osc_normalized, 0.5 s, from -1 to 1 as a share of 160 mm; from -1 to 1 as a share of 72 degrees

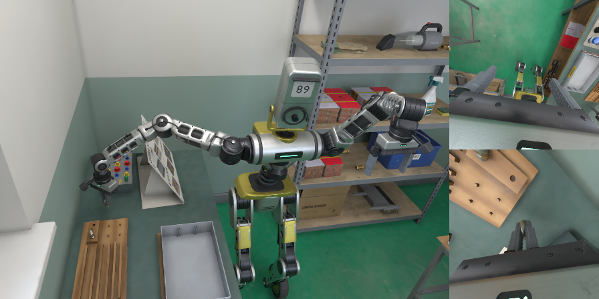R -21 -734 84, 0 0 -100, -64 -77 0, 8. L 437 160 518, 0 0 -100, 0 -100 0, 110. Base. Camera 1127 -540 1109, -80 22 -56, 21 97 7

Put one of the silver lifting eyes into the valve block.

[-0.166, 0.133, 0.043, -0.003, -0.002, 0.485, 0.99, 0.000, 0.000, 0.000, 0.000, 0.000, 0.000, -1.00, 0.000, 0.000, 0.000]
